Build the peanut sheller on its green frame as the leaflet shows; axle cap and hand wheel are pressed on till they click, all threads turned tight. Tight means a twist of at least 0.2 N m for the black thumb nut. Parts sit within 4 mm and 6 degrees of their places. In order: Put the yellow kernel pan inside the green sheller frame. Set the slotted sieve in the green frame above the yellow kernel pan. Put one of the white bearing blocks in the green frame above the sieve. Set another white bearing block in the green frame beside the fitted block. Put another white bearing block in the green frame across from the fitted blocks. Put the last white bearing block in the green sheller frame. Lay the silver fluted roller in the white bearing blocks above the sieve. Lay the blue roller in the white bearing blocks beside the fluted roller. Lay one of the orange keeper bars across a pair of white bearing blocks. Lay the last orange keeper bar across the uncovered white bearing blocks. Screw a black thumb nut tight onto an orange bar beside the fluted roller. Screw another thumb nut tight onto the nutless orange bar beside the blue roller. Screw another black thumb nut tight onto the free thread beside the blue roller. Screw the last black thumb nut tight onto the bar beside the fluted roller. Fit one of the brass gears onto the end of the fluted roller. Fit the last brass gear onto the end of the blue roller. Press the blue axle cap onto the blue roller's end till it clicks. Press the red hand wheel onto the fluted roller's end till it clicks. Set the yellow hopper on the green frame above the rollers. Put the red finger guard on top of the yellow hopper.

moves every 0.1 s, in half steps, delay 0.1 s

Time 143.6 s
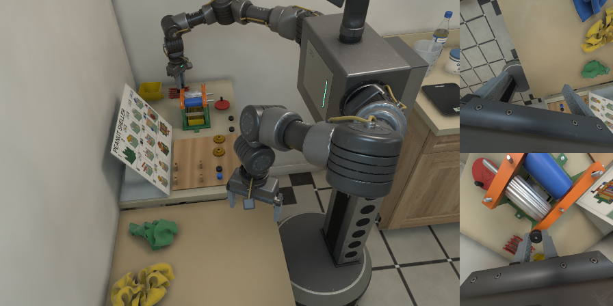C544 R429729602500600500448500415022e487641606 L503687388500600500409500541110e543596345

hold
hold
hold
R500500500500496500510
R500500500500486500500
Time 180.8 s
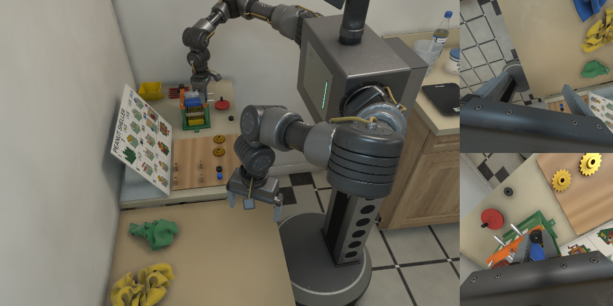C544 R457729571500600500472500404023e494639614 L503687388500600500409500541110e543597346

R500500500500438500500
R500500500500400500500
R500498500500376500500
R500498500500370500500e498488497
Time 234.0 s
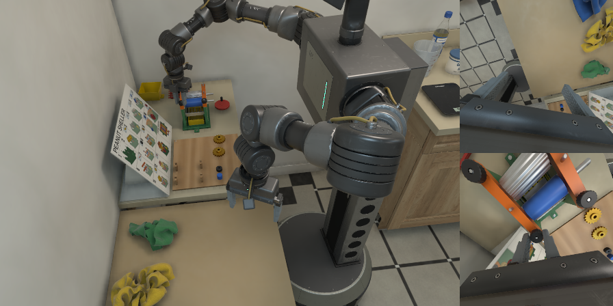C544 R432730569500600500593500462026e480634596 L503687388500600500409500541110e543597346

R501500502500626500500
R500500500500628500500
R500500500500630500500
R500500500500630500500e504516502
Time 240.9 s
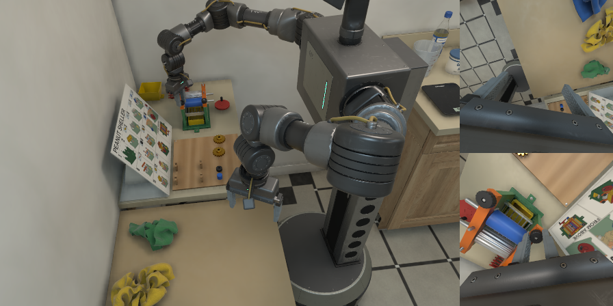C544 R432730569500600500444500417024e481642598 L503687388500600500409500541110e543597346

hold
R502500499500488500510
R502500499500468500508e498490501
R500500500500430500500
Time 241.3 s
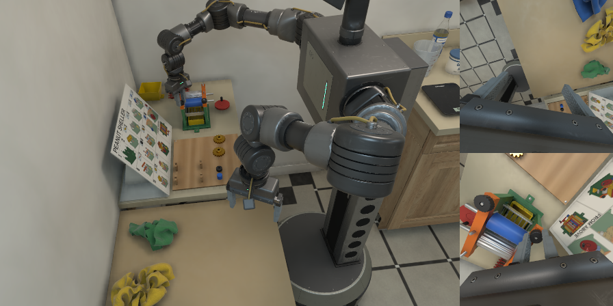C544 R432730569500600500443500418023e481642598 L503687388500600500409500541110e543597346

R499500498500396500500
R500500500500376500500e498476497
R500498500500370500500
R501498502500370500500
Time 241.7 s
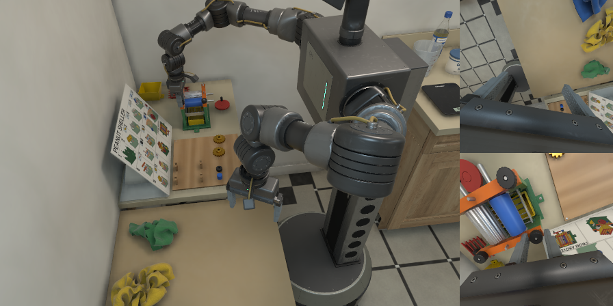C544 R432730569500600500491500400031e481639598 L503687388500600500409500541110e543597346

R502500499500372500500
R500500500500370500500
R500500500500380500500e497476490
R500500500502422499500
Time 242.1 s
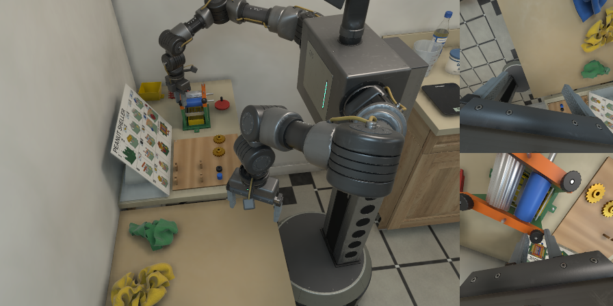C544 R432730569500600500580500440031e481635597 L503687388500600500409500541110e543596346

R500498500500466500500
hold
hold
R500500500
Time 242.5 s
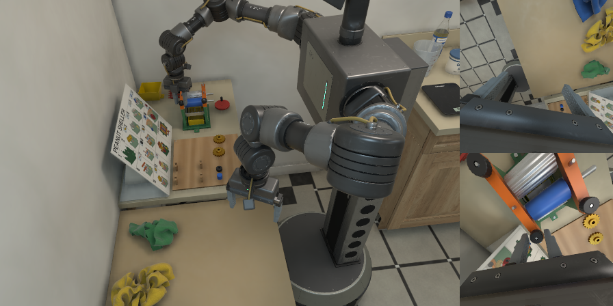C544 R432730569500600500596500471031e480633596 L503687388500600500409500541110e543597346

R500500500500508500469
R502500499500520500500
R502500499500548500500
R500500500500586500500
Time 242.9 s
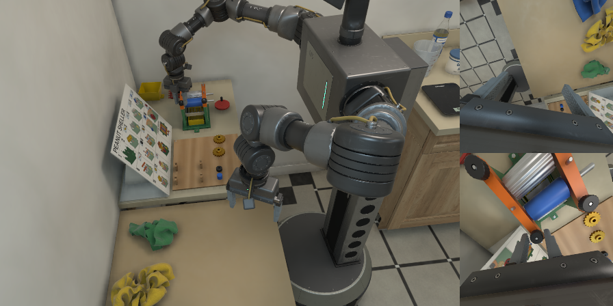C544 R432730569500600500594500465024e480633596 L503687388500600500409500541110e543597346

R500500500500616500500
R500500500500628500500e501516506
R500500500500630500500
R500500500500632500500
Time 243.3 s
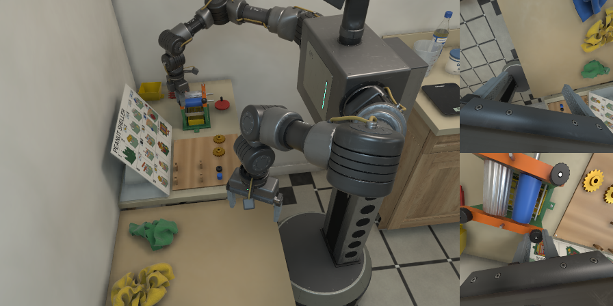C544 R432730569499600500559500419024e481637597 L503687388500600500409500541110e543596346

R500500500500632500500
R500500500499632498500e502518503 Le501500502
R502500499497604499500
R502500499500558500500
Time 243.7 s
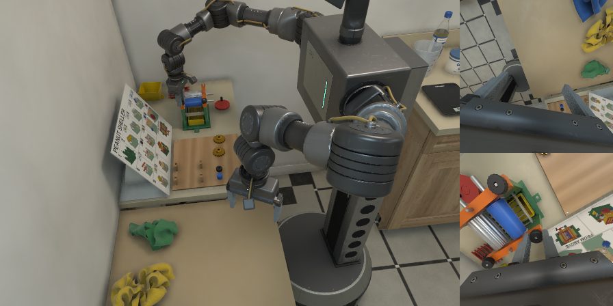C544 R432730569500600500464500407024e481641598 L503687388500600500409500541110e543596346

R500500500500518500500
R500500500
hold
R500500500500500500510
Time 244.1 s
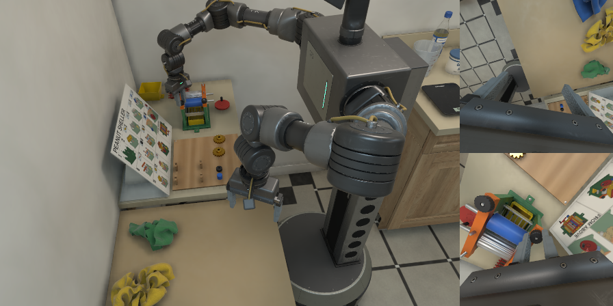C544 R432730569500600500442500419023e481642598 L503687388500600500409500541110e543596346

R500500500500496500508
R500500500500488500500
R500500500501456502500
R499498498501420502500e498474497
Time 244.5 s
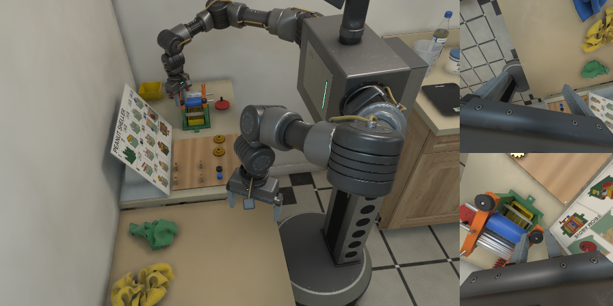C544 R432730569500600500444500417031e481642598 L503687388500600500409500541110e543596346

R500498500500400500500
R500496500500402500500e497472490
R503498501500436500500
hold
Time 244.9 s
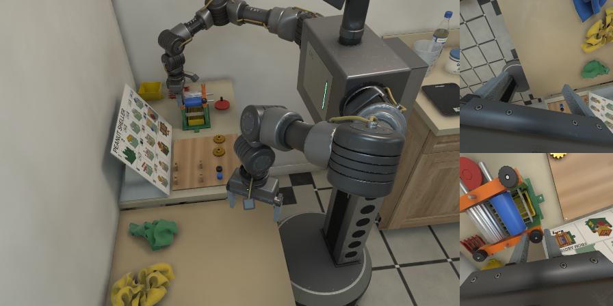C544 R432730569500600500493500400031e481637597 L503687388500600500409500541110e543597346

hold
R500500500
hold
R500500500500502500469
R500500500500506500500
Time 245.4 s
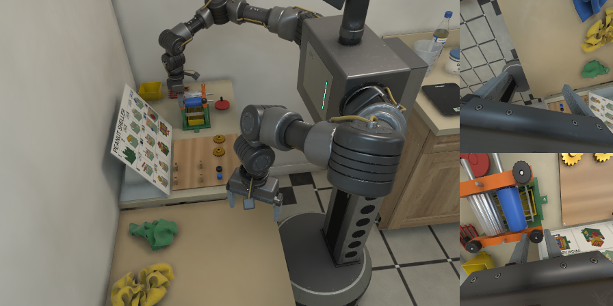C544 R432729569499600500513500401031e481636597 L503687388500600500409500541110e543597346

R500500500500520500500
R500500500500542500500
R500500500500548500500
R500500500500530500500
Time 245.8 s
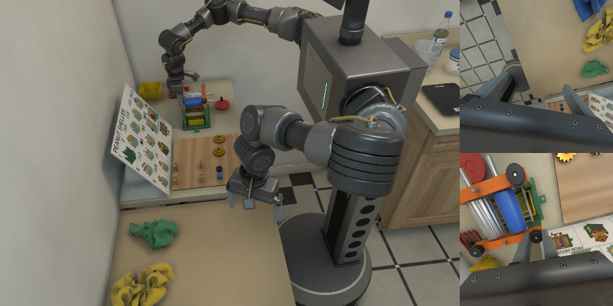C544 R432729569500600500504500400023e481637597 L503687388500600500409500541110e543597346

hold
hold
R500500500500504500511
hold
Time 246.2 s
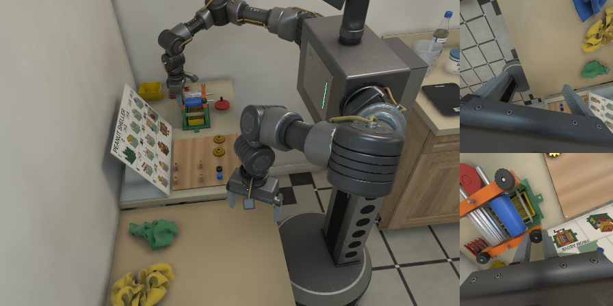C544 R432729569500600500487500401022e481638597 L503687388500600500409500541110e543597346

hold
hold
hold
hold
R505474492500498500503
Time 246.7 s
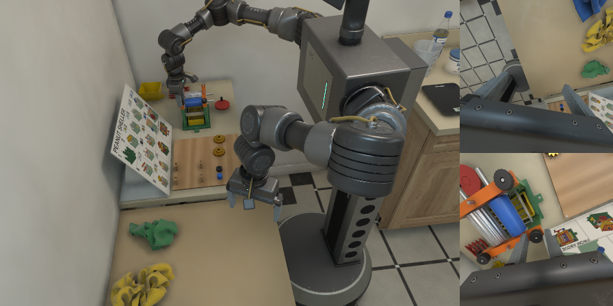C544 R432730569500600500485500401033e481638597 L503687388500600500409500541110e543597346

R508452486500492500500
R512454477500464500500e503466501
R517476474500432500500e500472496
R518492471500412500500e498478492
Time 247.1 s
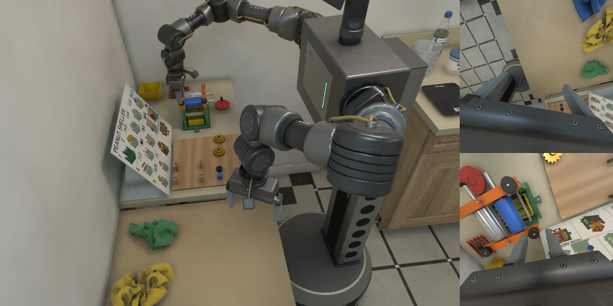C544 R433724567499600500490500401036e481634598 L503687388500600500409500541110e543596346

R518500471499404498500e497482490
R517500466499404498500
R522500459500402500500
R529498450501404502500
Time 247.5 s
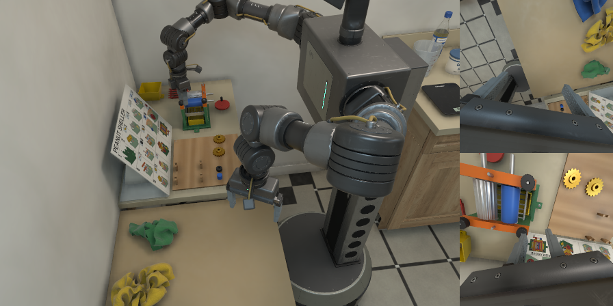C544 R436722561500600500548500412036e481630596 L503687388500600500409500541110e543596346

R534498443500404500500
R536500435500404500500e487482470
R539500428500404500500e485480463
R544500421500404500500e482480455
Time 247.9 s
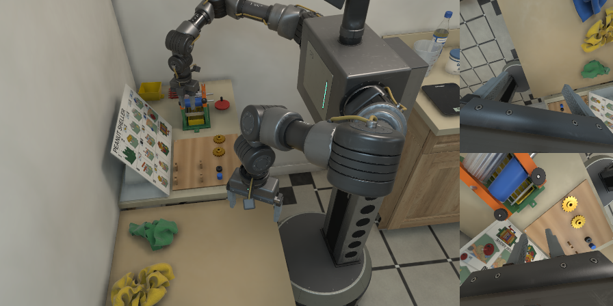C544 R443722549500600500595500470036e479627592 L503687388500600500409500541110e543596346

R549500415502402499500
R547500419502404499500
R542498426500404500500
R536500435499404498500
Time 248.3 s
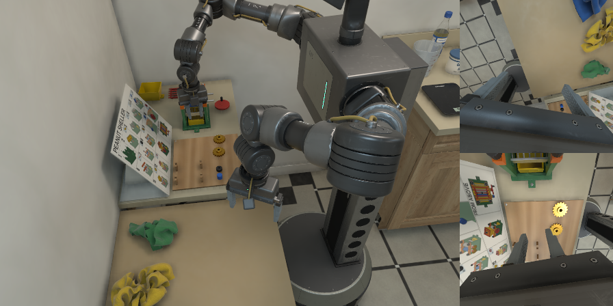C544 R451722535500600501596500528036e475624582 L503687388500600500409500541110e543596346

R534500440499404498500e487486447
R533502441500406500500e489482446
R533504438500404500500e489486446
R534510440500404500500e489494442
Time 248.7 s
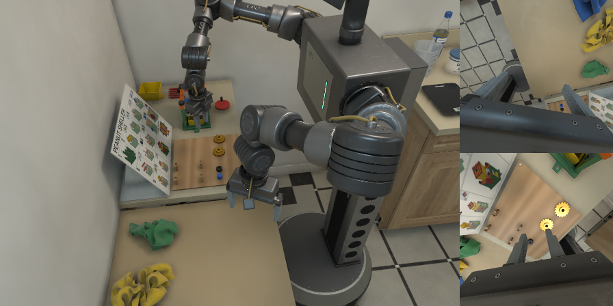C544 R459722521500600500551500586036e472621571 L503687388500600500409500541110e543596346

R534514443499404498500e491496445
R530522449500404500500
R527532451500406500500
R528560449500412500500
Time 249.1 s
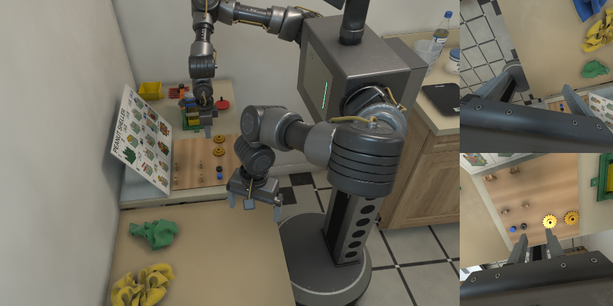C544 R465725509500600500486500599036e470621559 L503687388500600500409500541110e543596346

R530588445499422498500
R526598454500438500500e488584444
R518588468498452501500e493582465
R510570482498468501500e496566481
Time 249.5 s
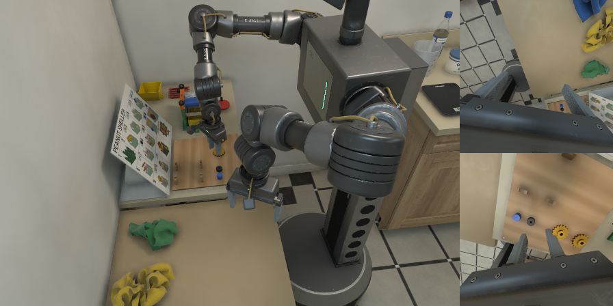C544 R471740499500600500436500577036e468632546 L503687388500600500409500541110e543596346

R507552491498478501500
R503528498
R502510499500496500500
hold
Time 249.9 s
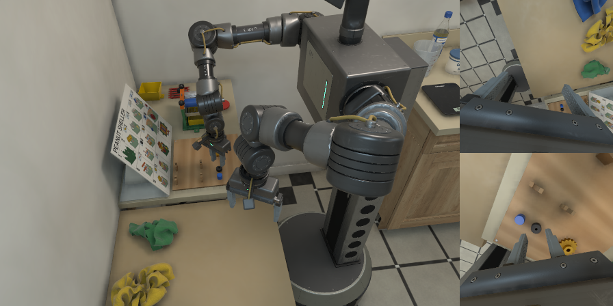C544 R473752496500600500424500565036e467643543 L503687388500600500409500541110e543596346

hold
hold
R498512501e500518504
R498528501e501538509
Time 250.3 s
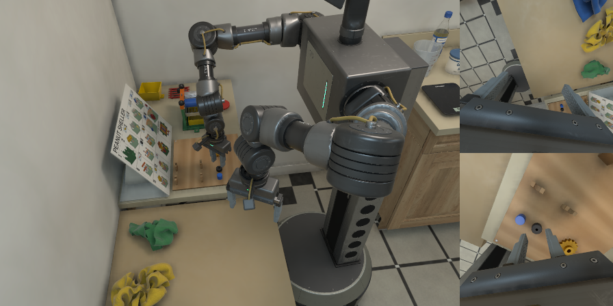C544 R473752496500600500423500564036e467643543 L503687388500600500409500541110e543596346

R501538502e502546503
R500538500e503538501
R498530501
R501526502
